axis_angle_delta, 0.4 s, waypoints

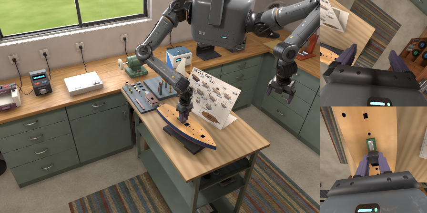R 312 -61 155, 0 0 -100, -92 40 0, 29. L 266 428 459, -34 5 -94, 21 98 -3, 94. Base. Camera 1525 402 1237, -71 -37 -61, -46 89 0

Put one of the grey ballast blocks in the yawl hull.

right position: 0.0 0.0 -0.3; rotation: 0.59 -0.68 -0.44 0.2; gripper: 0.0
left position: 0.0 0.0 0.0; rotation: -0.14 -0.99 0.04 0.1
base: 0.0 0.0 0.0
